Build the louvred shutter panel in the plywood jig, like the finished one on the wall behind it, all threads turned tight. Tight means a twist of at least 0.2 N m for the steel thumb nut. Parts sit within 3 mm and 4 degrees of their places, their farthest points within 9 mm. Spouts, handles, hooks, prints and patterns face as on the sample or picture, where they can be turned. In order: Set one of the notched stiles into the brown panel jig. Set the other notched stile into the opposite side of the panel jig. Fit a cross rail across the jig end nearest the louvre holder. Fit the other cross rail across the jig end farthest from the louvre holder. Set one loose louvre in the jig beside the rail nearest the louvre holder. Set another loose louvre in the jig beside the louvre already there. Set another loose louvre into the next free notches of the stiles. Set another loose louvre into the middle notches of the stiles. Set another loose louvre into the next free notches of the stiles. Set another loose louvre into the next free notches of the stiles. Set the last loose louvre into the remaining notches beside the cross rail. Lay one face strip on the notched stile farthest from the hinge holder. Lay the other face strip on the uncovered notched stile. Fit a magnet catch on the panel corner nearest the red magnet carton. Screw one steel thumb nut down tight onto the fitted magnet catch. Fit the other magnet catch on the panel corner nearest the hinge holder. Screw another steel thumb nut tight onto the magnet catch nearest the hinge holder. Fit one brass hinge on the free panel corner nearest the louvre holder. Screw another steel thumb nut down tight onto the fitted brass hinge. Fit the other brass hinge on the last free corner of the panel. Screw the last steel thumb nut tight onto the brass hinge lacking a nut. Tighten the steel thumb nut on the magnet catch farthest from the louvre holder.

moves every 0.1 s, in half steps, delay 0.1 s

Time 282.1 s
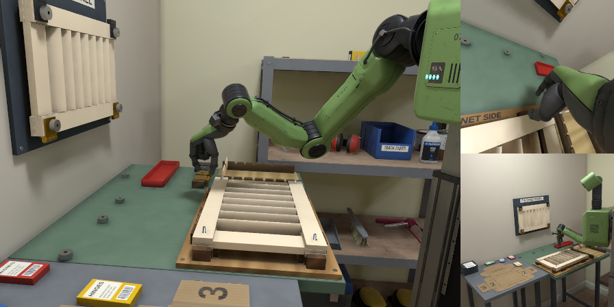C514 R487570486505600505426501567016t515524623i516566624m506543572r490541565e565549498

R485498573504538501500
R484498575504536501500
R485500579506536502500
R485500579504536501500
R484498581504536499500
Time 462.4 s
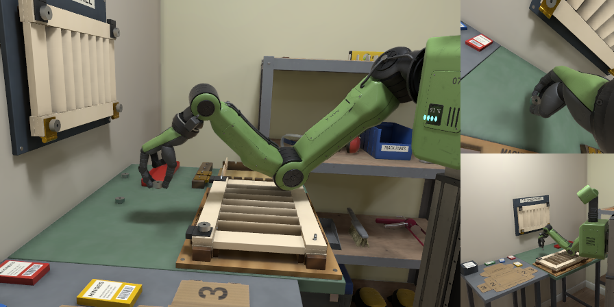C514 R462568447499600502402499521018t515529624i523563625m506562625r490542556e542562465

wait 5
R500498500
hold
hold
hold
R500496500
R500488500e498488499
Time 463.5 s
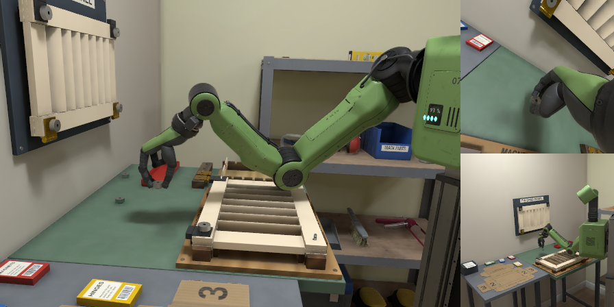C514 R462568447500600502402499521018t515529624i523563625m506562625r490542556e542562465

R500476500e500476500
R501466498e500464500
R501456498e498458499
R500448500e494454498
R500450500e496456499
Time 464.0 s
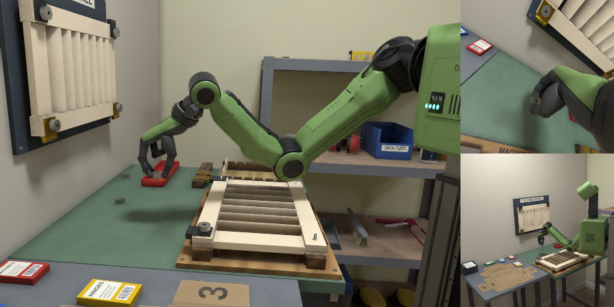C514 R462560446500600502402499521018t515529624i523563625m506562625r490542556e541555464

R500458500e500458500
R502460501e502458501
R502456501t499512497i500493498m500495498r500501500e500456500
R500456500e498456499
R500460500e500460500
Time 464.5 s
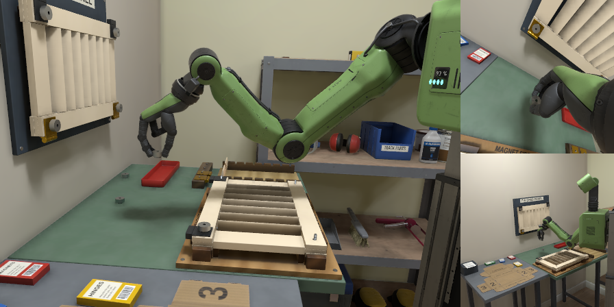C514 R462548446500600502402499521018t515530624i523563625m506562625r490542556e541543464

R500460500e500460500
R500460500e500460500
R500460500e500460500
R500460500t502512497m500494498e500460500
R500460500e500460500
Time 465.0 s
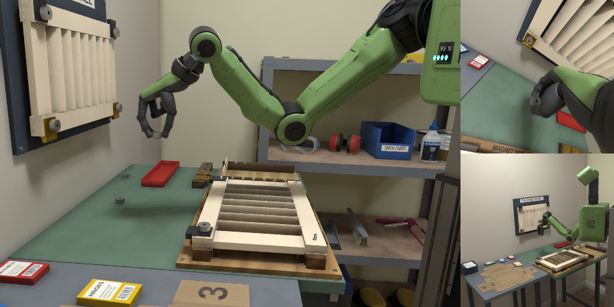C514 R462537447500600502402499521018t514529624i524562625m506562625r490543556e541532464

R500460500e500460500
R501460498e500460500
R503464499e502462501
R502474501e506466502
R500486500e504480501
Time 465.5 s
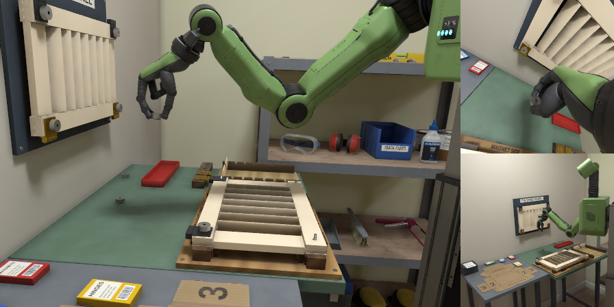C514 R462526446500600502402499521018t515529624i524562625m506562625r490543556e541521464

hold
hold
hold
hold
Rt502512497i498494498
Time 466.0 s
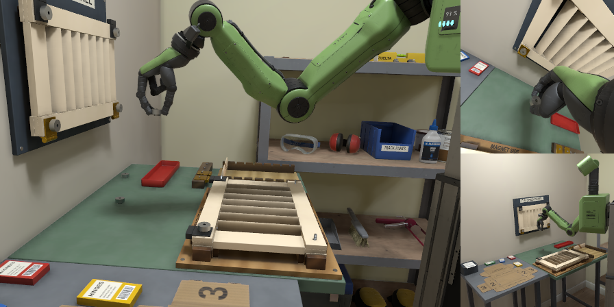C514 R462525446500600502402499521018t515529624i524562625m506562625r490543556e542519464

R506506508498506499500
R515520524498514499500
R524534541499522497500
R533546555497530497500
R537550560497534497500
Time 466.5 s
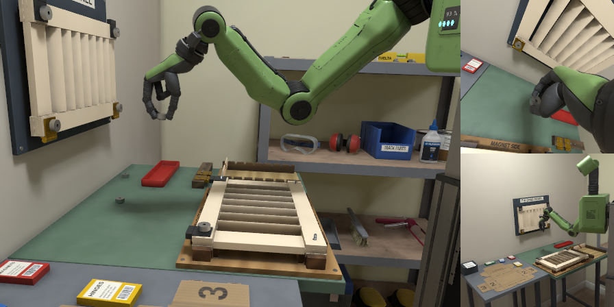C514 R465529451501600501405501531018t515529624i523563625m506562625r490543556e545521469

R539552561499534497500
R539552561499534497500
R539552561499534496500
R538548558499534496500
R537546556501534498500
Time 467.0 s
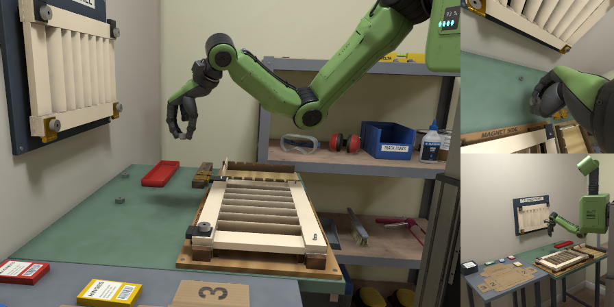C514 R476543467503600498419504559018t515529624i523563625m506562625r490543556e555525482

R535546553501534498500
R535546553501536498500
R535544553501536498500
R534544551502534501500
R534544551502534501500
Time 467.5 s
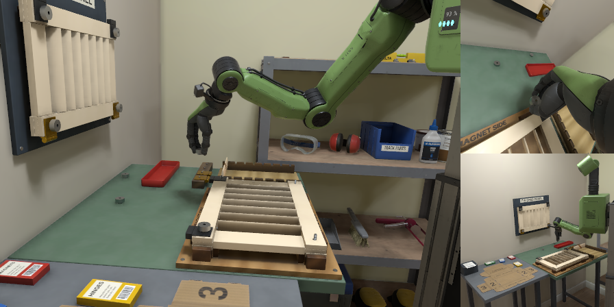C514 R485556482504600497443505582018t515529624i523563625m506562625r490543556e564526491

R537544550504534501500
R537540550504534501500
R535538549506532502500
R530532543506528502500
R523520533505522504500
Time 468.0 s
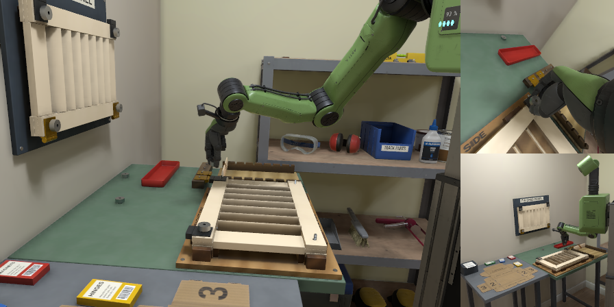C514 R495568495502600499472502596018t515529624i523563625m506562625r490543556e571526498

R514510521504514501500
R507504511
hold
hold
hold
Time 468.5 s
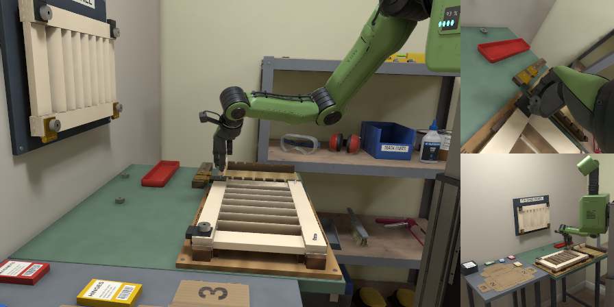C514 R499571500501600501483499598018t515529624i523563625m506562625r490543556e573525500

R503504499
R503508497
R503512497497498501500
R503514499
R503514499
R501510498
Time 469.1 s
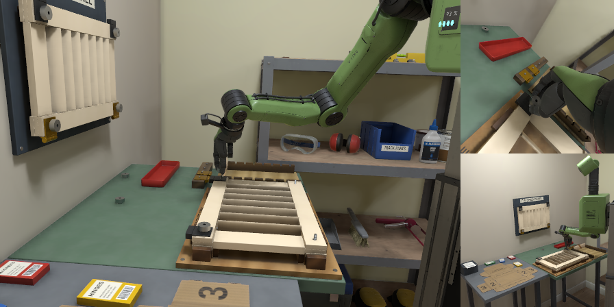C514 R499573500501600500482500598018t515529624i523562625m506562625r490543556e574526500

R500508500
R500508500500498500500
R500508500
hold
hold
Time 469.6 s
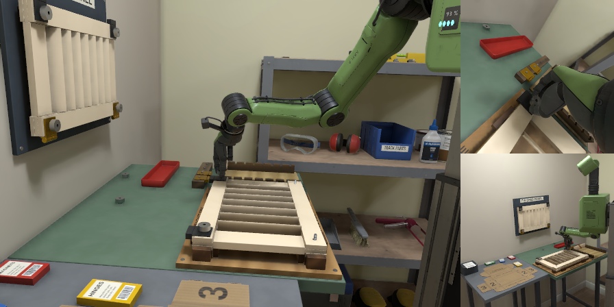C514 R499576500500600500481500598018t515529624i523562625m506561625r490543556e575526499

R500506500
hold
hold
hold
R500502500
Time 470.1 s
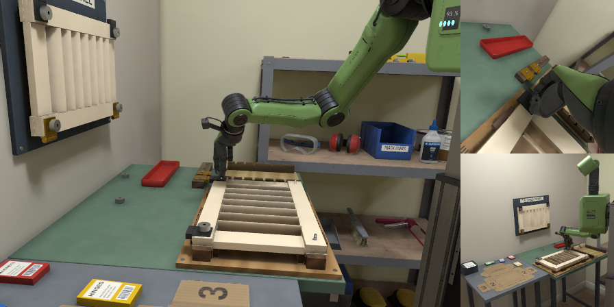C514 R499576500500600500481501598018t515529624i523563625m506561625r490543556e575526499

hold
R497500501
R498500499
R499500497500500500500
R501500496
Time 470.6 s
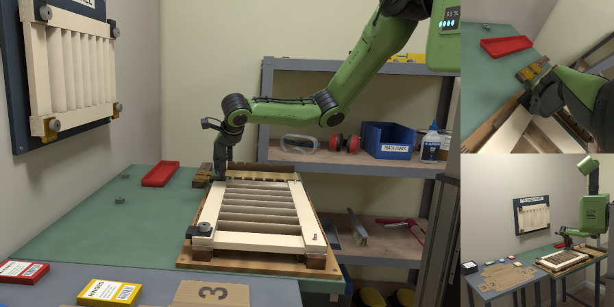C514 R499576500501600499481501598018t515529624i523562625m506561625r490543556e574526499

R503500499
R504500501
hold
R501498503500502500500
R499498504
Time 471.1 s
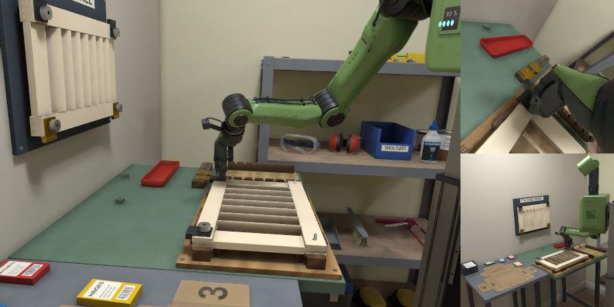C514 R500576500501600499481501598018t515529624i523563625m506561625r490543556e575526499

R497500503
R496500501
R496500499
R496500499500498500500
R497500497
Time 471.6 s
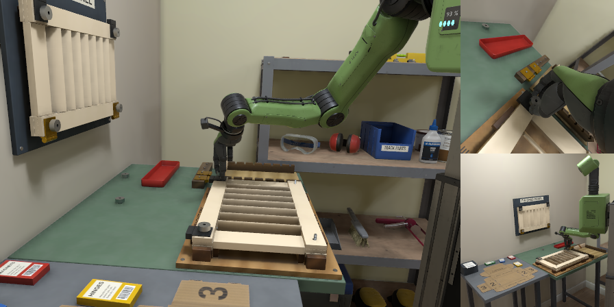C514 R499576500501600499482501598018t515529625i523562625m506561625r490543556e574526499

R499498496
R503500497500500500500
R505500497
R505500497
R504500499t500512497i499493498m500496499
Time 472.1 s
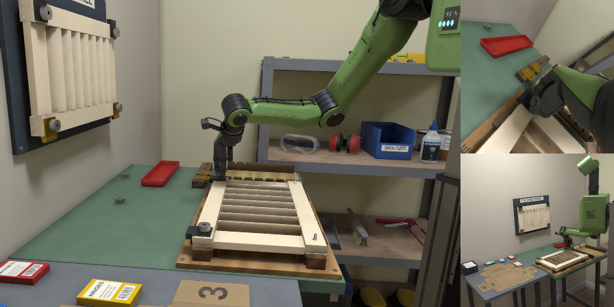C514 R499576499501600499481501598018t515529625i523563625m506561625r490543556e575526499

R503498503
R503498505502502501500
R501500504
R499500504
hold
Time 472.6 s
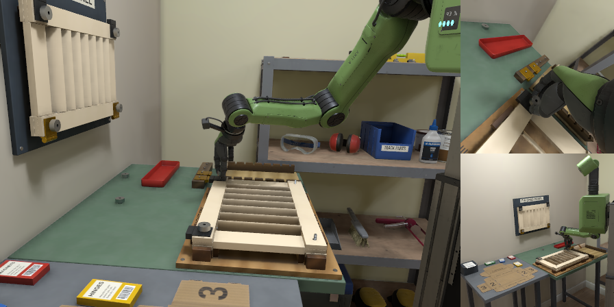C514 R500576500500600500482500598018t515529625i523562625m506561626r490543556e575526500

R497500501
R498502499
R499502497500498500500
R499502497
R500502500500500500500
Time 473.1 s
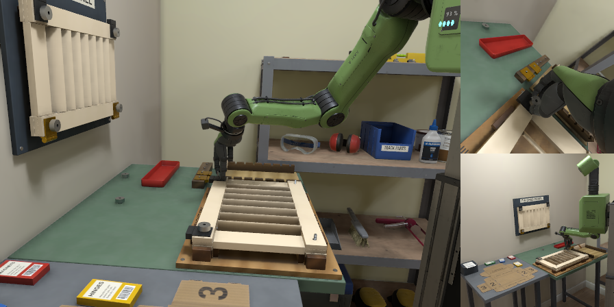C514 R499576500501600499481501598018t515529625i523562625m506561626r490543556e575526499

R500502500
hold
hold
hold
Rt501510498i500496499
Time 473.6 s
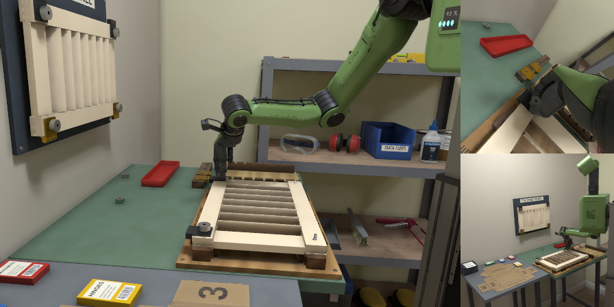C514 R499576500501600499481501598018t515528625i523562625m506561626r490543556e575526499

R499496496500498500500t500503499i500499499m500499499
R501496492499498502500t500499500i500501500m500501500
R502496488497498501500t500498500i500502500m500502500
R502496488t500496500i499502500m500503500
R502498488498498499500t500495500i499503500m500503500
R502498488t500493500i500508500m500510499r500498504
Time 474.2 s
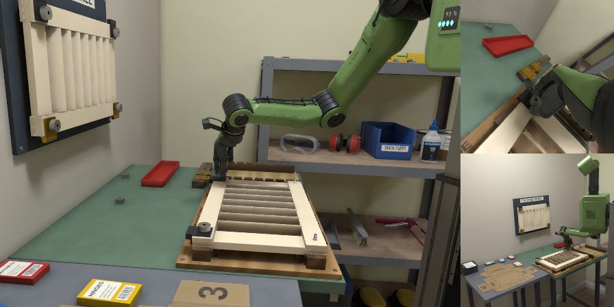C514 R499576499500600498480502598025t514526625i524567626m506566627r490543556e575527499

R505498491i500507499m500509498r500499505
R509500497i500506499m500507498r500499505
R513500500t501499500m500501499r500499505
R512500502502502501500i500501500m500498500r500499505
R512500502i500498500r500499504
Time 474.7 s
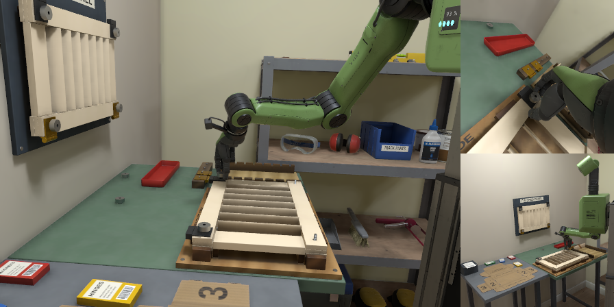C514 R501576497500600498479502598042t514520625i523577625m506576625r490541562e576527499

R511500499i500497500
R511500497
R512500495i500497500
R512500495i500497500
R510500495i501497500
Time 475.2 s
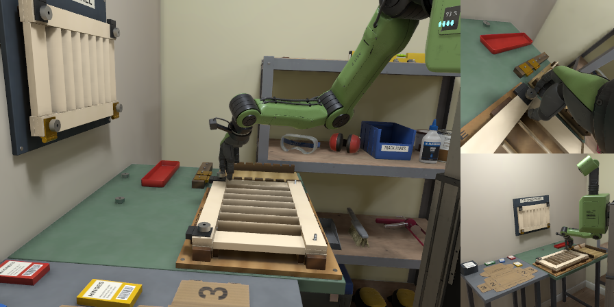C514 R504576497500600499480501598040t515520625i523576625m506574625r490540566e579527500

R507500492
R506500489498498499500i500496500
R504500487
R504498487498498499500
R502498488498498499500i500496500
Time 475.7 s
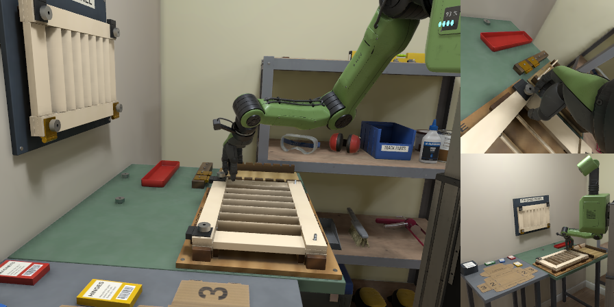C514 R506576495500600498479502598039t515520625i524575626m506574625r490540566e580528500

R497500489498498499500
R494500487497498501500
R492498487497496501500
R492498487498496499500i501499499
R487498487498496499500
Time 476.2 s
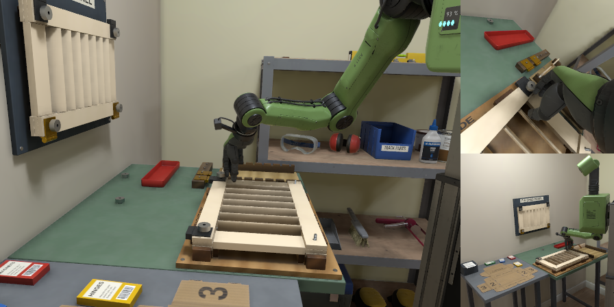C514 R507576492501600496478504598038t515520625i523572626m506574625r490540566e580528499

R484500491i502502500
R483500493497498501500
R485500495i502506501
R486502498498496499500i502507501
R486502498i502508501
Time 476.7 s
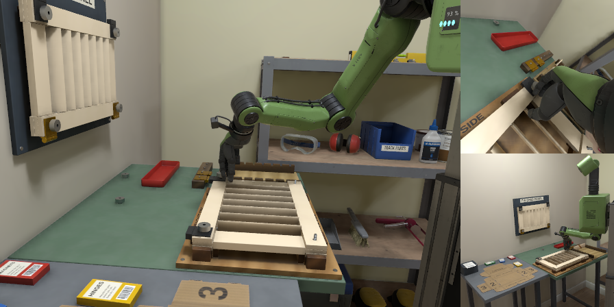C514 R504575490501600494477506597036t515520625i523568624m506574625r490540566e578529497

R485502500i502509501
R483502501499498502500i501509501
R481504500497496501500i501509501m501503501
R481504500i501508501
R482504503i500507501m501507503
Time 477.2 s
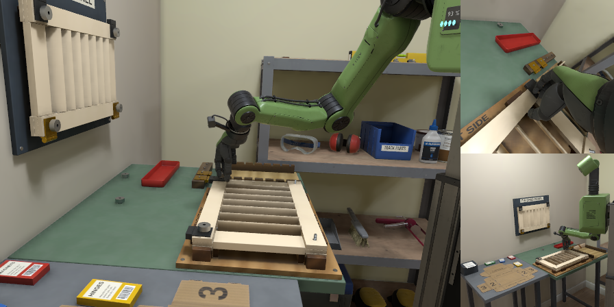C514 R501575489500600493474507596036t515520625i524574625m505568623r490540566e576529496

R484504503500498500500i500503500m502509503
R485506501500496500500i499496500m502511504
R485506501i499494500m502512504
R486506506i499495500m501514504
R487508508m501514503
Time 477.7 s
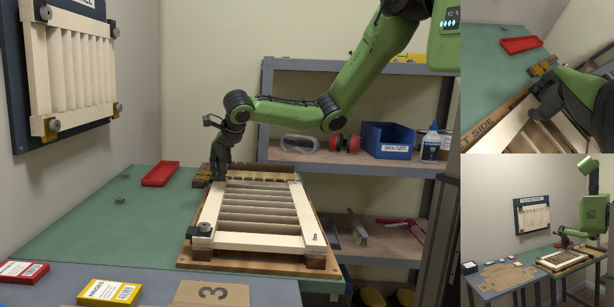C514 R498574489501600493472507596037t515520625i524576626m507568624r490540566e574529495

R490508511m500515503
R492508512m500515503
R494506513
R496504511500502500500
R499500510502504501500m499501500
